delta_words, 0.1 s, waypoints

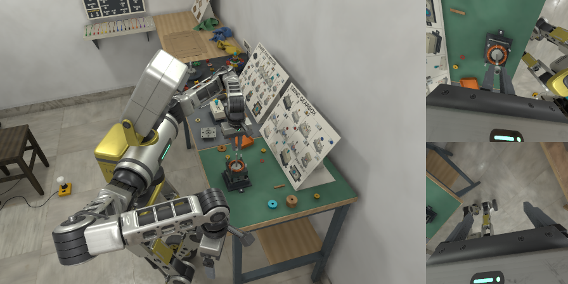R -27 763 406, 0 100 0, -27 0 -96, 110. L 53 850 908, 0 100 0, -97 0 -26, 14. Base. Camera 1055, -3 67 74, 100 5 0

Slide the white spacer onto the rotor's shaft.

R right 0 L right 2 down 18 near 2 tipaway 0 close 14 B500500501
